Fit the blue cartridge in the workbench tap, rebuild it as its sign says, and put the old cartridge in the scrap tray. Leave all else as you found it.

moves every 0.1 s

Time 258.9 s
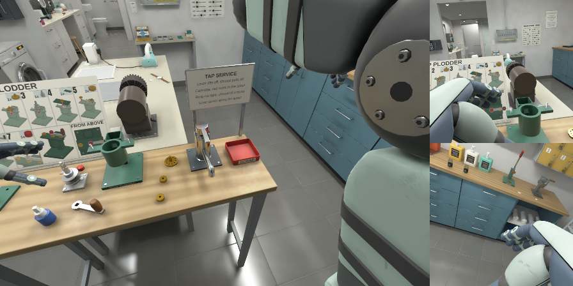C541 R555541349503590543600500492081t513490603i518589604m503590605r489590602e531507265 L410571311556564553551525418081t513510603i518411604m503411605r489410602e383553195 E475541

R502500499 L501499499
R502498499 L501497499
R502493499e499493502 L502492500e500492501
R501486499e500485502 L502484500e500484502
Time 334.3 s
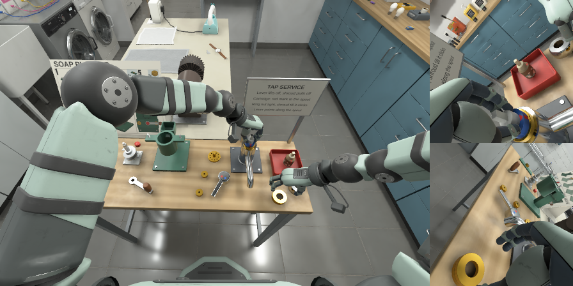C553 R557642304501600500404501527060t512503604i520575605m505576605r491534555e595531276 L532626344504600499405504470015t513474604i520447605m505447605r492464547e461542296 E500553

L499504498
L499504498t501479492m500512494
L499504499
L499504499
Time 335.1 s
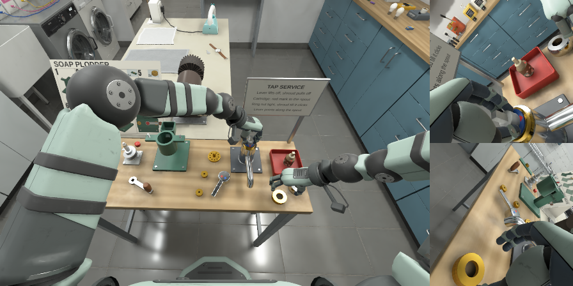C553 R557642304501600500404500527060t512503604i520575605m505576605r491534555e595531276 L532628344504600499405504470015t512475604i520448605m505447605r492464547e462543296 E500553

hold
hold
hold
R499507499 Lt501487496i499506498m500507497
R499516498 Lt500499500i500501500m500501500
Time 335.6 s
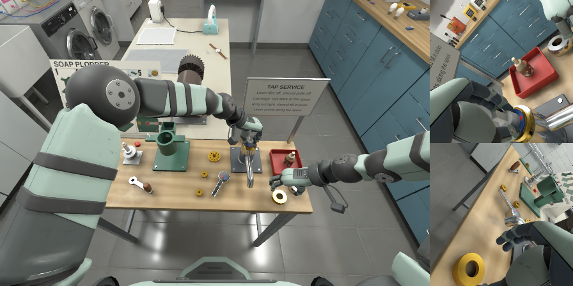C553 R557643304501600500404501527060t512503604i520575605m505576605r491534555e595532277 L532628344504600499405504470015t512475604i520448605m505447605r492464547e461543296 E500553

R500518498 Lt500501500i500499500m500499500
R500517499t500503500i500498500m500498500
R499516499t500506500i500495500m500495500 Lt500500499i500499500m500499500
R499515499t500506500i500494500 L498498498i500499500m500499500
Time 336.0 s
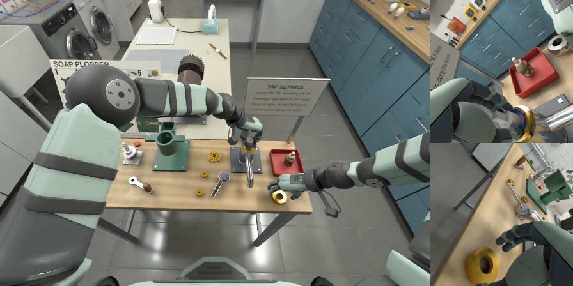C553 R557652304500600500404500527055t513506604i520573605m505574605r491534555e596539281 L532628344504600499405504470019t512477604i520446605m505446605r492464547e461543296 E500553

R499513499t500505500i500495500m500495500 L498488498t500504500i500495500m500495500
R499511498t500505500i500495500m500495500 L499476499501500500500t501508501i500491500m500491500r500501504
R500506498t500505500i500500501m500495500 L498467498t501510501i500490500m500490500r500502505
R500502499t500499500i500501500m500495500 L493465495502500501500t500507500i500493500r500502506
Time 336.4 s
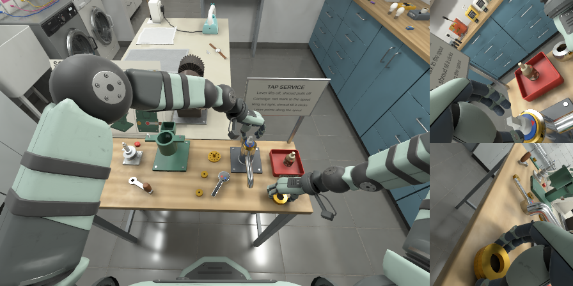C553 R557656304500600500404500527045t513511604i520569606m505568605r491534555e597543283 L531619343504600500405504470034t513484605i520438605m505437605r492465550e460538293 E500553

Rt500503500i500497500m500499500 L479475489503501501500t500503500m500497500r500501505
Rt501512499i499492499m500495499r500501498 L465487484504501501500
R498499499t501521496i499489498m500492498r500500497 L455493481505501502500
Rt501522496m500491498 L452492479506501502500r500500501
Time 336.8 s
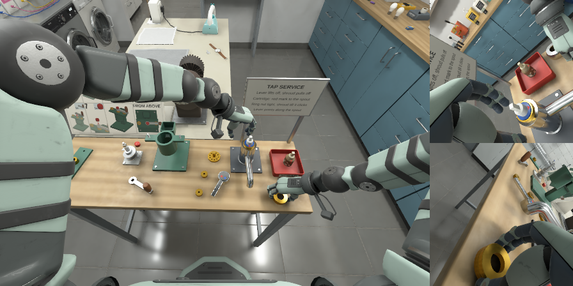C553 R557657304500600500404500527042t513512604i520567605m505567605r491534554e597544284 L518612338501600506404503472040t512487605i520435605m505434605r492466555e451526287 E500553

Rt501522496i499489499m500489498r500500498 L453488478506501502500
Ri499488499r500500498 L455485478506501503500
Rr500500498 L455484478506501503500e469480472
Rt502522495r500500498 L455483478506501503500e467483470
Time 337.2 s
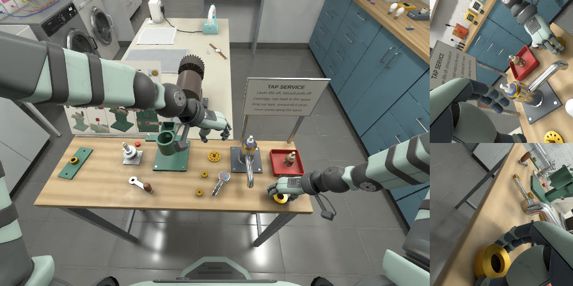C553 R557657304500600500404500527042t512512604i520566606m505567605r491534551e597544284 L498606329498599516404502473040t512487605i520435605m505434605r492467555e437515275 E500553

L454483479506501503500
Rr500501498 L454483479506501503500
L456484480505501502500
L460485481504501502500
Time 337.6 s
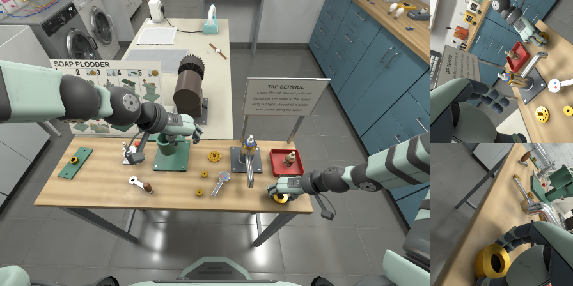C553 R557657304500600500404500527041t512513604i520566606m505567605r491534549e597544284 L481599322495597525403501475040t513487605i520435605m505434605r492467555e423509259 E500553

Rr500501498 L470488485503501502500
L480492490502500502500
L490496496501500501500
hold
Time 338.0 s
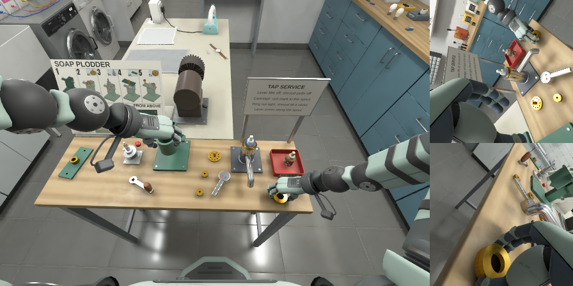C553 R557656305500600500404500527041t512513604i520566606m505567605r491536547e598544284 L469595317493595529403500475040t513487605i520435605m505434605r492467555e417508250 E500553

hold
hold
R499489499
R499478499
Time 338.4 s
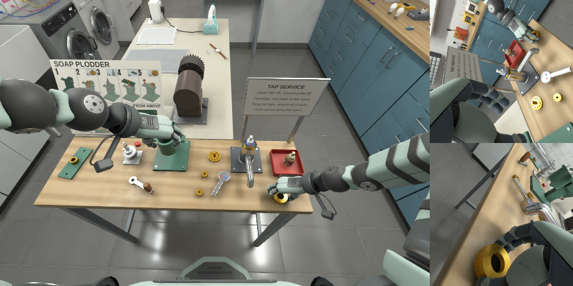C553 R557655304500600500404500527041t512513604i520566606m505567605r491536547e597542283 L469595317493595529403500476040t513487605i520435605m505434605r492467555e416508249 E500553

R497472502500499500500
R494469506500498500500
R489466515500497500500
R484464523500496500500 L499500499
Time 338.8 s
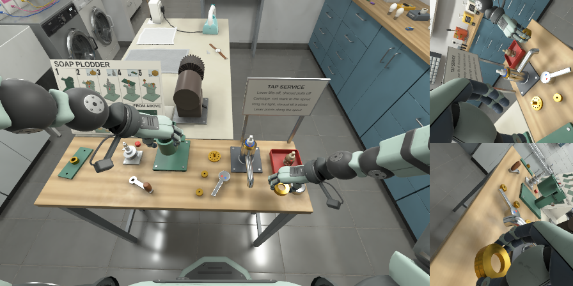C553 R555642308500600500403500525041t512513604i520566606m505567605r491536547e593531279 L469595317493595529403500476040t513487605i520435605m505434605r492467555e416508250 E500553

R481463527500495500500
R480462528500494500500
R481461528500494500500
R481462528500493500500
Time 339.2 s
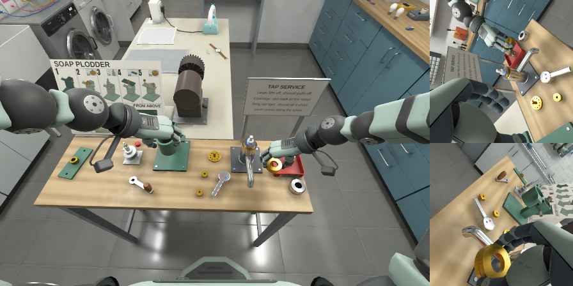C553 R547625320501600500401501517041t512513604i520566606m505567605r491536547e586523277 L469595316493595529403500476040t513487605i520435605m505434605r492467555e417508249 E500553

R480469530500493500500
R478477533500494500500
R477488535500494500500
R478497534501494501500
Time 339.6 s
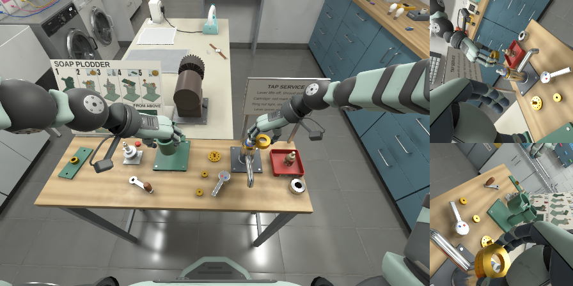C553 R537615335501600499400501507041t512513604i520566606m505567605r491536547e579525283 L469595317493595529403500476040t513487605i520435605m505434605r492467555e417508249 E500553

R484504524501495501500
R491508512500496500500
R497512504501497500500
R499515500501498500500
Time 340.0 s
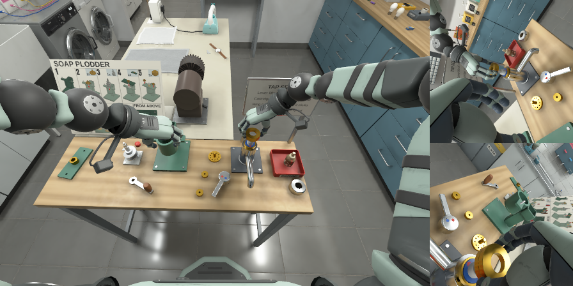C553 R532619342501600500400501500041t512513604i520566606m505567605r491536547e575532289 L469595316493595529403500476040t513487605i520435605m505434605r492467555e417508249 E500553

R500515499
R500514499
R500509500
hold
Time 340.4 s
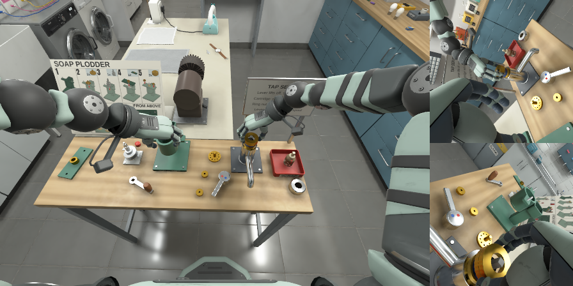C553 R532624343501600500400501500041t512513604i520566606m505567605r491536547e574535292 L469595316493595529403500476040t513487605i520435605m505434605r492467555e417508249 E500553

hold
hold
hold
hold
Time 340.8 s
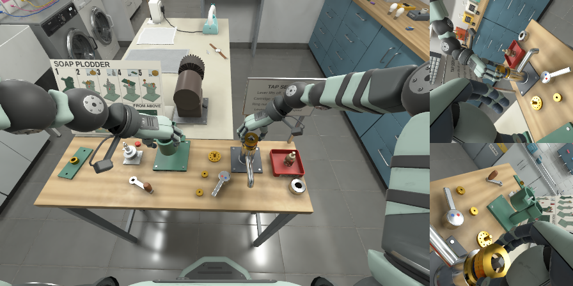C553 R532625343501600500400501500041t512513604i520566606m505567605r491536547e574535292 L469595316493595529403500476040t513487605i520435605m505434605r492467555e417508249 E500553

R501499499500499500500
R500500499
R500501499
R499503499
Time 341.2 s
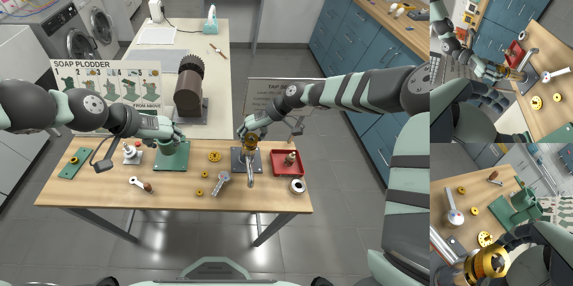C553 R532625343501600500400501499041t512513604i520566606m505567605r491536547e574535292 L469595316493595529403500476040t513487605i520435605m505434605r492467555e417508249 E500553

R500504499
R500504498
R500504498
R500504499
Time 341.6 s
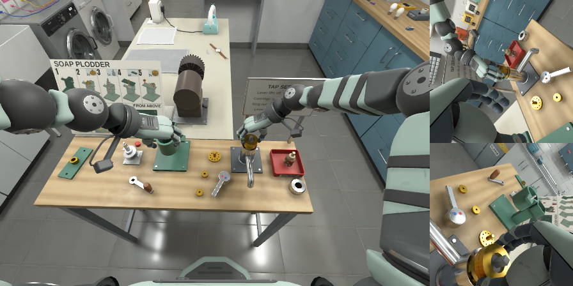C553 R532627343501600500400501499041t512513604i520566606m505567605r491536547e574537293 L469595316493595529403500476040t513487605i520435605m505434605r492467555e417508249 E500553

R500504499
R500504499
R500504498
hold
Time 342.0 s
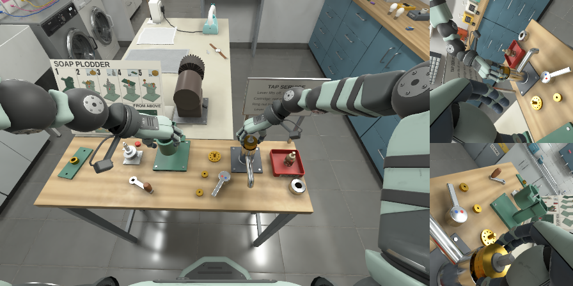C553 R532629343501600500400501499041t513513604i520566606m505567605r491536547e574538293 L469595316493595529403500476040t513487605i520435605m505434605r492467555e417508249 E500553

R500499499
hold
hold
hold
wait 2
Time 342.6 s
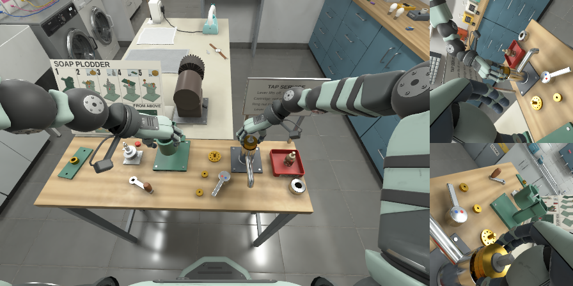C553 R532629343501600500400501499041t513513604i520566606m505567605r491536547e574538293 L469595316493595529403500476040t513487605i520435605m505434605r492467555e417508249 E500553

R500500498500504500500
R500499499500524501500
R499499499499544501500t503515498i499492499m500492498r500501500
R499499499499553501500t503517498i499491499m500491498
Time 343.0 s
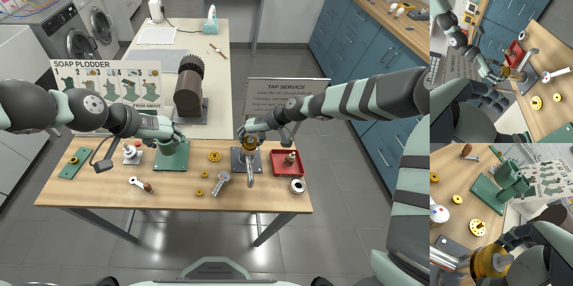C553 R531629343500600499409500542042t512512604i520566606m505567605r491536547e576533290 L469595316493595529403500476040t513487605i520435605m505434605r492467555e416508249 E500553

R498499499500555500500t503517497
R498499500500555500500t503520496
R498499499499554500500t503522495i499490498m500490497
R498499499499552500500t503521496
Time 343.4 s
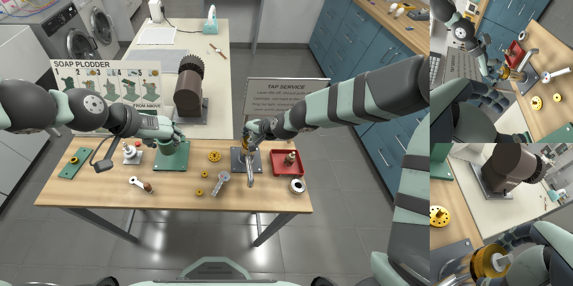C553 R531629343500600499470501595041t513513604i520566606m505567605r491537547e568525286 L469595316493595529403500476040t513487605i520435605m505434605r492467555e416508249 E500553

R497500500499550500500
R497500500499551500500
R498500499499554500500
R499500500500555499500
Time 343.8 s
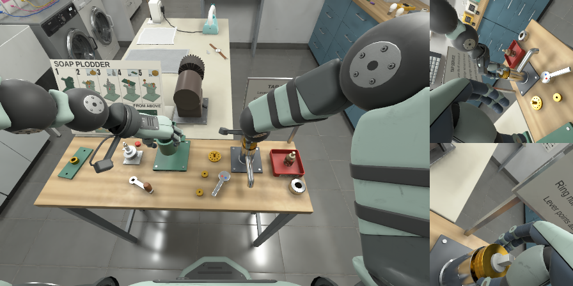C553 R532629344500600500546500589041t512513604i520566605m505567605r491537547e546525287 L469595316493595529403500476040t513487605i520435605m505434605r492467555e417508249 E500553

R499500500499554499500t503518497i499491499m500491498
R499499499500538500500t501508500i499496500m500496500
R499498499t500499500i500501500m500501500
R499498499500486500500
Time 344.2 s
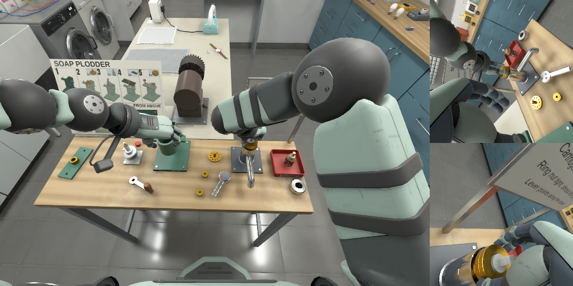C553 R532628344500600500577499563044t511511605i520567605m505569605r491537547e536531289 L469595316493596529403500476040t513487605i520435605m505434605r492467555e417508249 E500553

R499499498500461500500i500501500
R500499497500448501500t500499500i500501500m500500499
R501499498500446501500t500498500i500502500m500501500
R501499499501448500500t500496500i500504500m500504500
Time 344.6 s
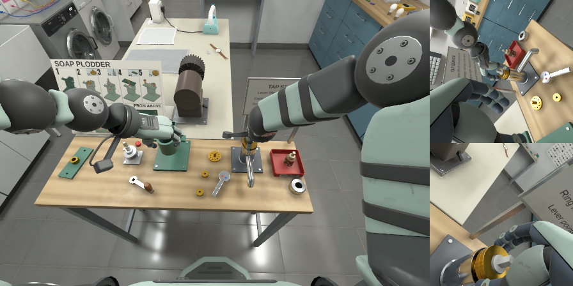C553 R531629344500600499512501599047t512510605i520569605m505571605r491537547e549524287 L469595316493595529403500476040t513487605i520435605m505434605r492467555e417508249 E500553

R501499499501449500500i500503500e556501499
R501499499501448500500t500497500m500502500r500499503
R502500499501447500500m500499500r500498505
R502499499501445500500r500498505
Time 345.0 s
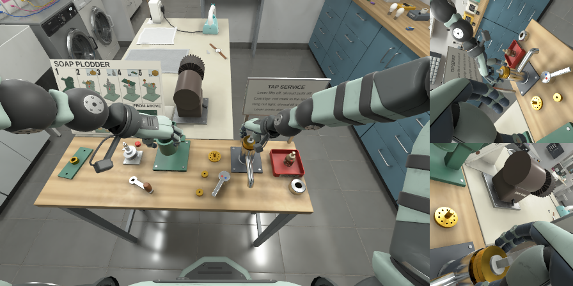C553 R531629343500600500438501579053t512507605i520571605m505573605r491535550e571526286 L469595316493595529403500476040t513487605i520435605m505434605r492467555e416508249 E500553

R501500498501444500500m500500501r500499506
R501500498501445500500t500504500i500496500m500497500
R501500499501445500500i500495500m500495500
R501500499500459500500t500504500i500495500m500495500
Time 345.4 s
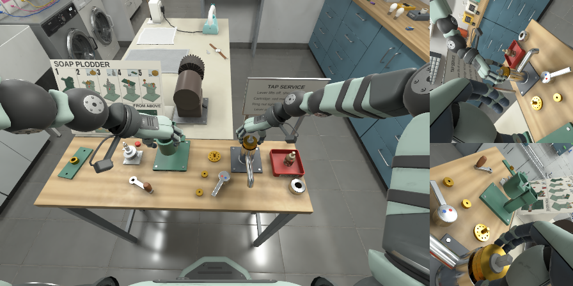C553 R531629343500600500400500509046t512509605i520568605m505569605r491534555e575535291 L469595316493595529403500476040t513487605i520435605m505434605r492467555e417508249 E500553

R501500498500481500500t500504500i500495500m500495500
R500499497500495500500t500499500i499499500m500495500
R500499497500499500500t500504500i499498500m500499500
R500499498500514500500t501512499i499494499m500496499r500500498
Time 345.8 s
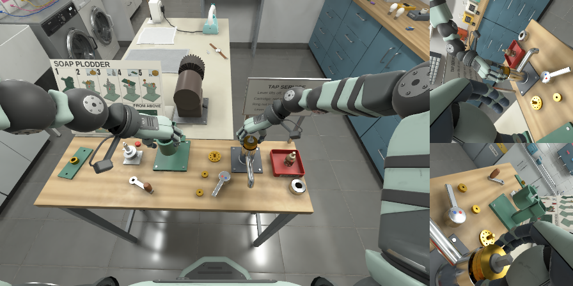C553 R531629343500600500400500502044t512510605i520567606m505567605r491534555e574538293 L469595316493595529403500476040t513487605i520435605m505434605r492467555e417508249 E500553

R500499499499537500500t502520497i499490499m500492498
R499499499499551500500t503521497m500491498r500500498
R498498499500554500500t503522496i499489498m500490497r500500498
R498498499500555500500t503521496i499488498m500489497r500500498e489483491
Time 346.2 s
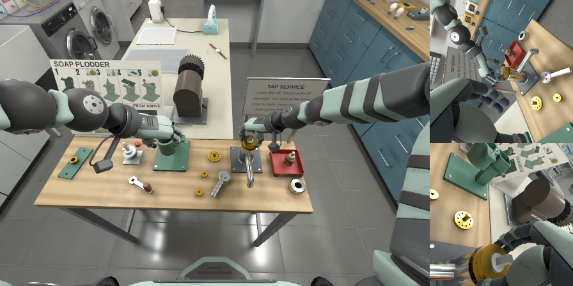C553 R531629343500600500428501569042t511512605i520566605m505566605r491534553e574529288 L469595316493595529403500476040t513487605i520435605m505434605r492467555e416508249 E500553

R498499499499555500500r500500498
R498499499499553500500i499489498r500500498
R497499499500551500500
R497499499500551500500r500501498
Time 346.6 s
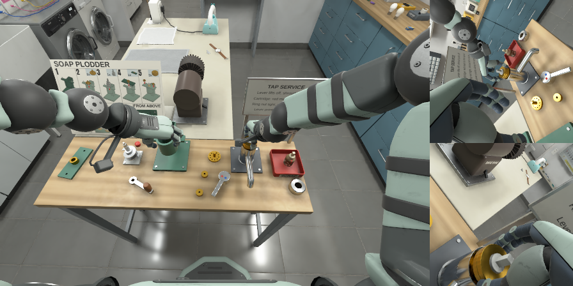C553 R532629343500600499490501600042t511511605i520566605m505566605r491534550e560524286 L469595316493595529403500476040t513487605i520435605m505434605r492467555e417508249 E500553

R497499499499553500500
R498499500499554500500
R498500500499555500500t505521496r500501498
R498499499500546500500t503512498i499494499m500494499r500500499
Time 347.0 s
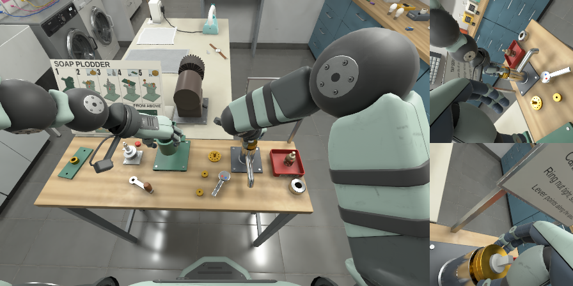C553 R532629344500600500565500576042t510511605i520565605m505566605r491536549e540529289 L469595316493595529403500476040t513487605i520435605m505434605r492467555e417508249 E500553

R498499499500525500500t500501500i500499500m500499500r500500501
R498500499499498500500t500499500i500501500m500501500
R498500498499469500500
R499499497500451501500t500499500i500501500
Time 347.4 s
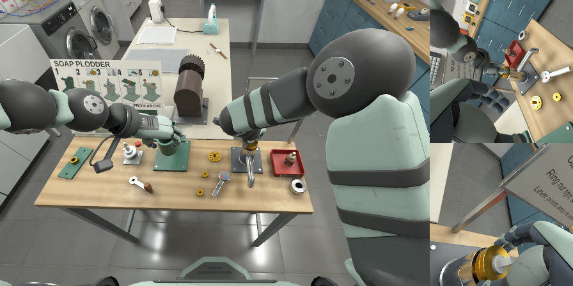C553 R532629344501600499557500582046t510510604i520567605m505569605r491536549e539529288 L469595316493596529403500476040t513487605i520435605m505434605r492467555e417508249 E500553

R500499497501446501500t500499500i500501500m500500499
R500499498501447501500t500496500i500504500m500503500
R500499499501449500500i500504500m500503500
R501499499501449500500
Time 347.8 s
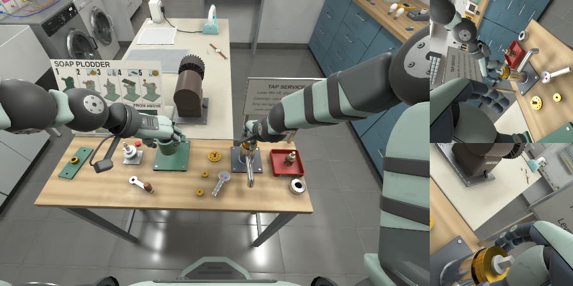C553 R531629343501600499482501598052t510507604i520571605m505572605r491536550e559524286 L469595316493595529403500476040t513487605i520435605m505434605r492467555e417508249 E500553

R502499499501447500500t501499500i500501500m500501500r500499502
R502499499501446500500t502500500m500499500r500499504
R502499499501445500500m500499500r500499504
R501500499501444500500t502502500i500497500m500498500r500499504
